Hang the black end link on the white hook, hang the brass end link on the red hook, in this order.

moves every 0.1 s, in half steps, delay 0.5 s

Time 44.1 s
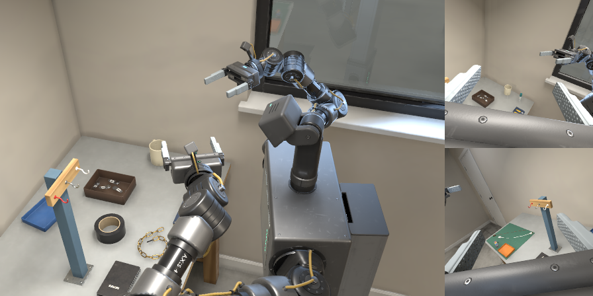C539 R497708576420509441442512581110e598750614 L480691488478507597597505522110e464697368

hold
B500500496
B500500487
B500500474
B500500460
R503500503 B500500449
L502500504 B500500439
R503500503 B500500432
R503500501 B500500426
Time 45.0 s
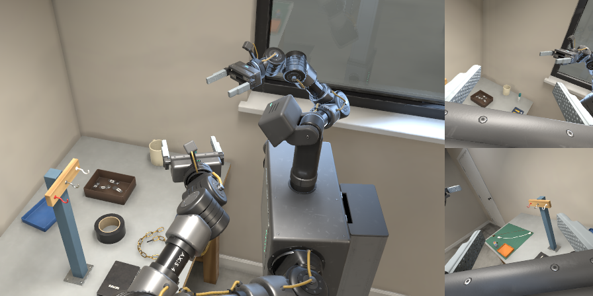C539 R498708576419510442443512582110e600750613 L480691489479507598598505520110e462697370

B500500423
L502500499 B500500421
B500500423
B500500429
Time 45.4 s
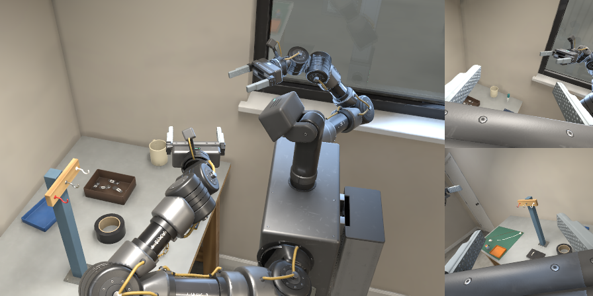C539 R517708586410509457458512590110e620750606 L485691503496507600600505504110e449697385

B500500435
B500500443
B500500453
B500500465
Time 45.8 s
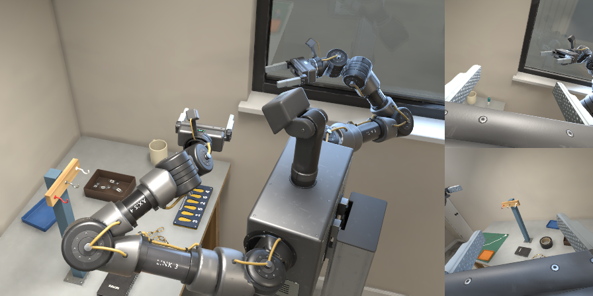C539 R541708593404509475477512596110e649750590 L493691518516507598599505484110e433697413

B500500478
R496500499 B500500491
L497500498
hold
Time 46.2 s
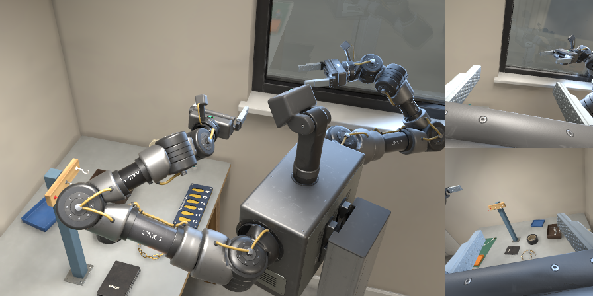C539 R568708595401509496497512599110e671750571 L505691532536507593593505463110e424697439

hold
hold
hold
hold
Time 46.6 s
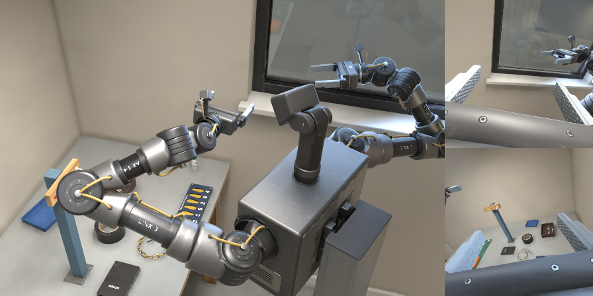C539 R575708594400509502503512599110e678750563 L508691535541507591591505458110e422697450

R500506500 L500506500
R498516499e500516500 L498516499e500516500
R498528499e499530502 L498528499e500530500
R500540500e499540502 L500540500e500540500
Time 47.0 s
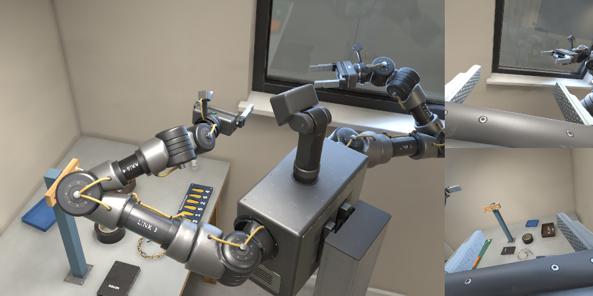C539 R574708594400509502503512599110e678750563 L508691535541507591591505458110e422697450

R500548500e501546496 L500548500e499546502
R500550500e502546494 L500550500e499548502
R500548500e501546496 L500548500e499548502
R500544500e500544500 L500544500e500544500
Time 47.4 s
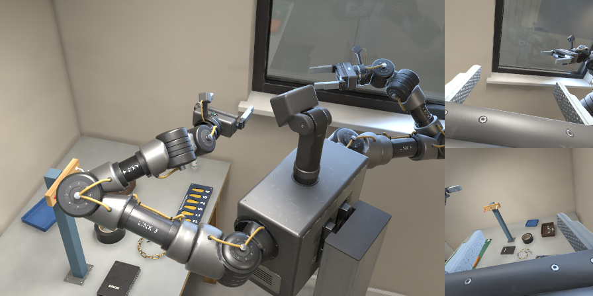C539 R574709594400509502503512599110e678751563 L508693535541507591591505458110e422699450

R500544500e500544500 L501544498e500544500
R500544500e500544500 L501544498e500544500
R500542500e499542502 L500542500e500542500
R501540498e499542502 L500540500e501540498
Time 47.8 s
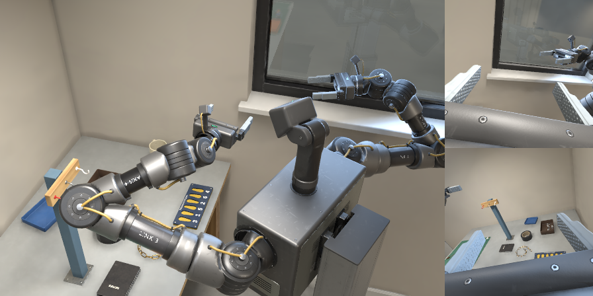C539 R574720594400509502503512599110e678760562 L508703535541507591591505458110e422708450

R499540497e499542502 L500540500e501542498
R498546499e500546500 L500548500e500548500
R500548500e500546500 L500548500e500548500
R500548500e500548500 L500548500e500548500
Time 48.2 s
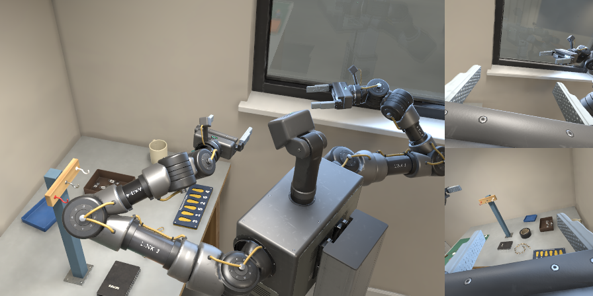C539 R574729595400509502503512599110e678769562 L508712535541507591591505458110e422717450

R500546500e500548500 L500546500e500548500
R500546500e500548500 L499546497e500548500
R500546500e500546500 L498546499e500546500
R500544500e500544500 L500544500e500542500
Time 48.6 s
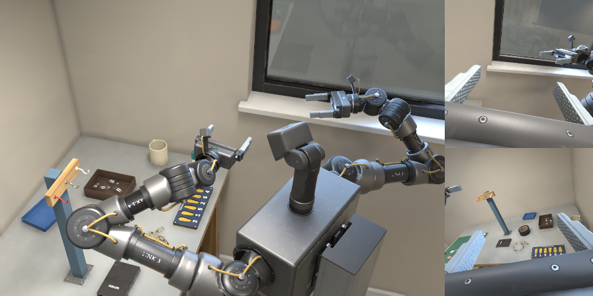C539 R574738594400509502503512599110e678778562 L508721535541507591591505458110e422726450

R500540500e501540503 L500540500e501540498
R500530500e499536509 L501530498e502536497
R500518500e500524507 L500518500e502524497
hold
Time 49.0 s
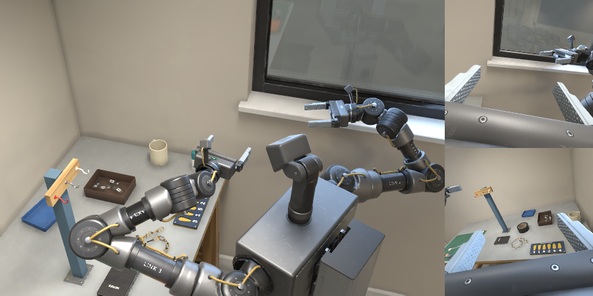C539 R574747594400509502503512599110e678788562 L508731535541507591591505458110e422735450

hold
hold
hold
hold
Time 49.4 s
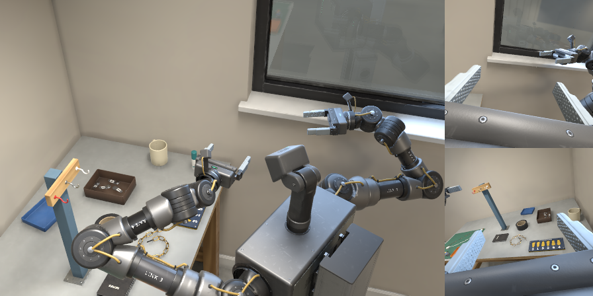C539 R574755594400509502503512599110e678796563 L508738535541507591591505458110e422744450

E504499
E524494
E555487
E585480
E600477
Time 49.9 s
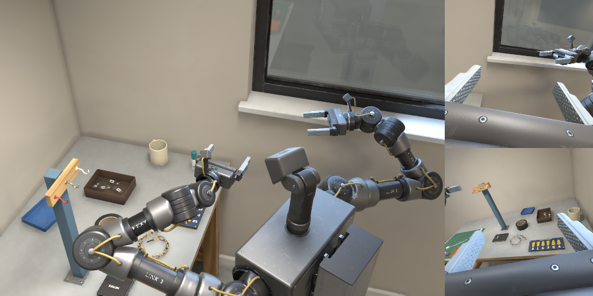C539 R574755595400509502503512599110e678798563 L508738535541507591591505458110e422745449

E594478
E568484
hold
hold
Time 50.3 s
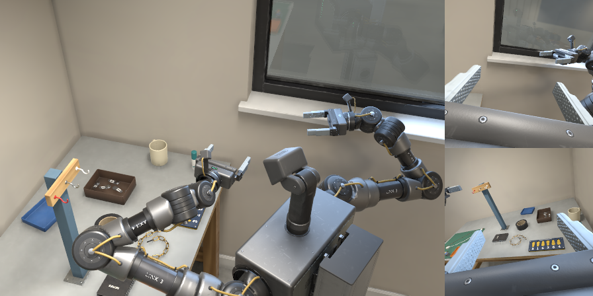C539 R574755595400509502503512599110e678798563 L508739535541507591591505458110e422745449

hold
hold
hold
R499500498
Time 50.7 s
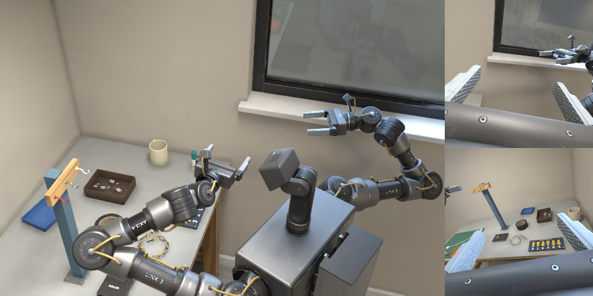C539 R574755595400509502503512599110e678798563 L508739535541507591591505458110e422745449

R499500498500500500460 L499502498500500500460
R488502499501498497460 L492510502498500501460
R472504498500494496460 L482520504496500502460
R447508496502488490500 L462538509495500503460
R425512496502484486460 L446554512492500506460
R405518491504480480460 L433570516488498508466
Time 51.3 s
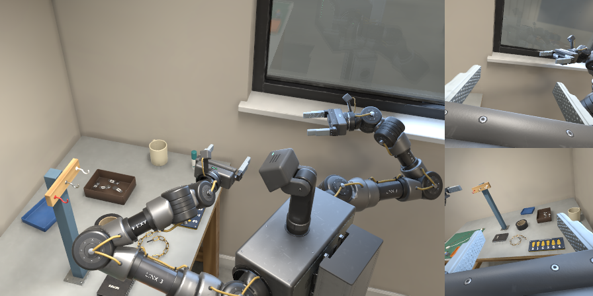C539 R574755594400509502503512599110e678798563 L508739535541507591591505458110e422745449

R394524486507478477472 L424580518486498509500
R392530482509480476500 L421584520486500509500
R395536479510480475500 L420586518486500509500
R398544475514480473500 L422584517486498509500
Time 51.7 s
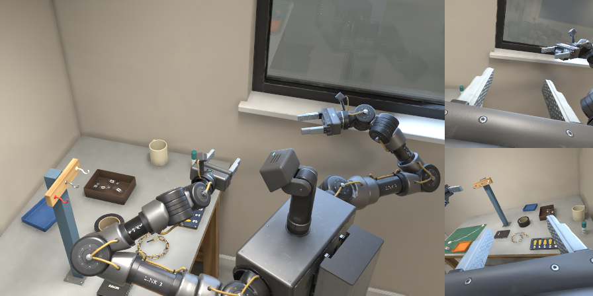C539 R567756594401514496498511599075e677794569 L503744536541511591591505458067e420750448

R401550473514482473500 L422582517486498509500
R407556471516484473500 L422584517486498509500
R410562469517486474500e370464576 L420586518486500509500e501542475
R414566468517488479500 L420584518486498509500e500532480
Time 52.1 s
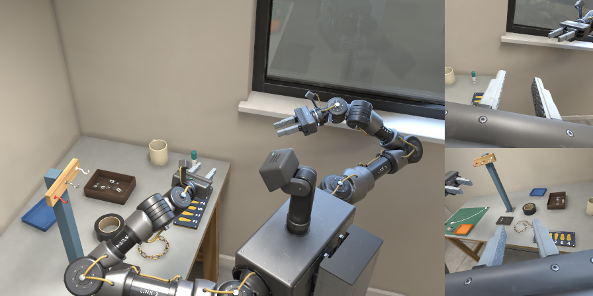C539 R549760592405528484486509599040e665781590 L490758539540520590591507458040e416766443

R416568467515490480500 L422582517486498509500
R419572469514490482500 L424582516486498509500
R420574471513490485500 L421582520486498509500
R422576470511492486500 L420586518486498509500
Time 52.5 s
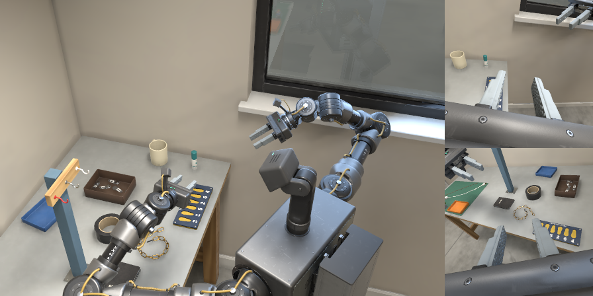C539 R527772586417549475473503596040e641772612 L472777544537532587590509458040e414778437

R420576471510492489500 L420584518486498509500
R421574473507494492500 L422584517486498509500
R420576476506494493500 L422582517486498509500
R421576478503494496500 L423582519486498509500
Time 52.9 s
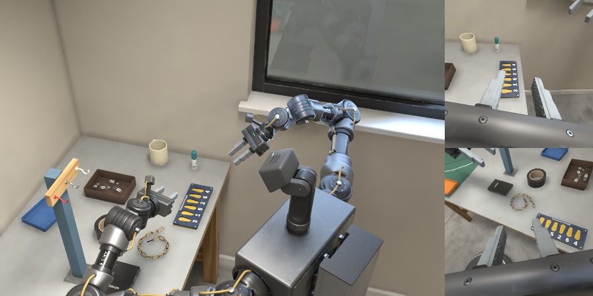C539 R511784581425561475466498594040e614767623 L458792547535541584590510458040e414785434

R419574478501494497500e414538492 L423582519486498509500
R418574481499496498500 L433586518488498508500
R416572482498496501500 L449586519490500507500
R417574484496496502500 L473586522494500505500
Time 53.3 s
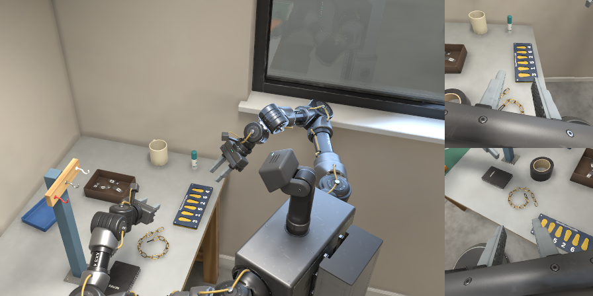C539 R495800575432569475460495592040e590769626 L442809551532551580590512457040e415789435

R414570487495496503500 L491576524
R414570487493496503500 L502564519
R413568488491496504500 L504542514
R422572488492496506500 L505524506
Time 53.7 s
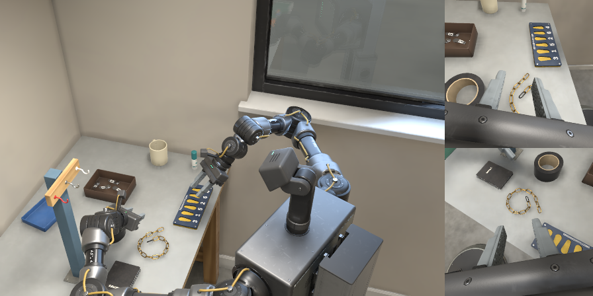C539 R478815571436572473456495590040e571776625 L427826555528559576589513457040e415792441

R433576489494498505500
R452576492
R468576493
R481564493
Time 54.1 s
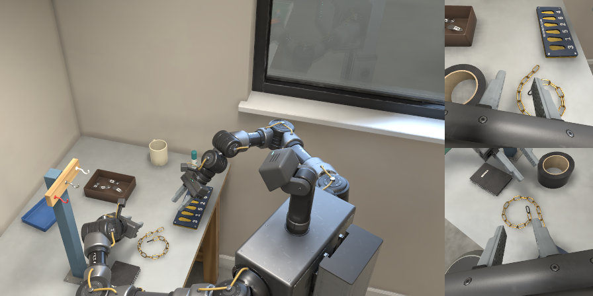C539 R459831567437570467452498588040e557788620 L424843560527562574589513456040e417798447

R488544497
R494522501
R499510503
hold
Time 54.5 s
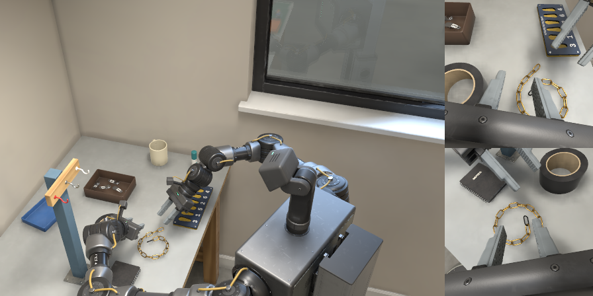C539 R446847565436567463450500587040e548799614 L424845560527562574589514456040e418800448

L500500500
hold
hold
R491508495500500500477
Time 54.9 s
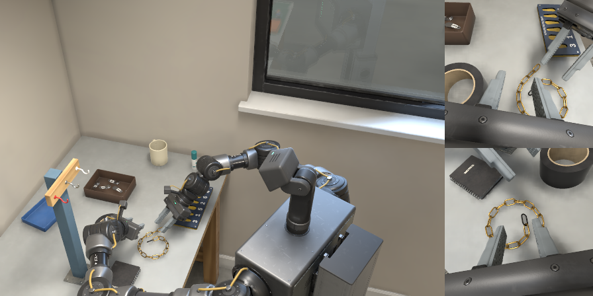C539 R444855564436567463450500587040e546806611 L424845560527562574589514456040e418800448

R482520491
R473532484
R466538480
R470536483
R477530489
R486524493500502500500
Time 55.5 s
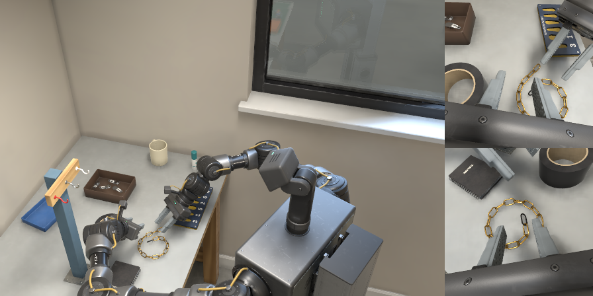C539 R444855564435567464451500587040e546806611 L424845560527562574589514456040e418800448

R491522495
R494520496
R496516497
R499510498
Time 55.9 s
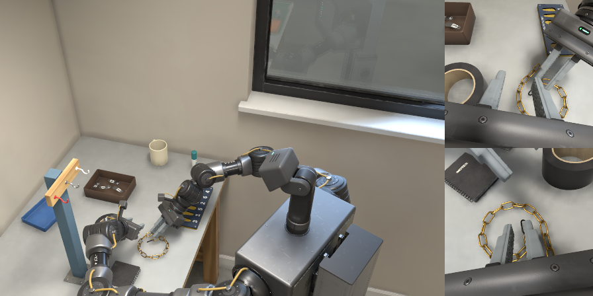C539 R438862561436567463450500587017e541810606 L424845560527562574589514456040e418800448

hold
R500500500
R500500500500500500483
hold
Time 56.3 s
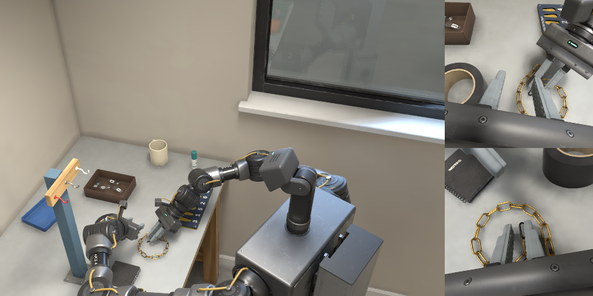C539 R435867559435567464451500587017e538812604 L424845560527562574589514456040e418800448

hold
hold
hold
hold
R500484500 L504502503501506502500
